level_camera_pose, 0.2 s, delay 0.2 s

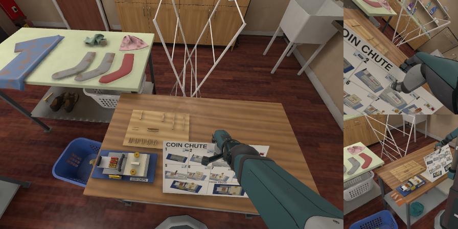R 176 575 239, 1 100 1, 11 -1 99, 33, tips 15 23 124, 22 71 126, 4 71 125. Base. Head 85 55. Camera 825, 0 82 57, 100 0 0
R544644310501600501511499599033t500500500i500500500m500500500 B500500500 E500500

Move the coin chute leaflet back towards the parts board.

R544627309501600501511499599050t500491500i500509499m500508500
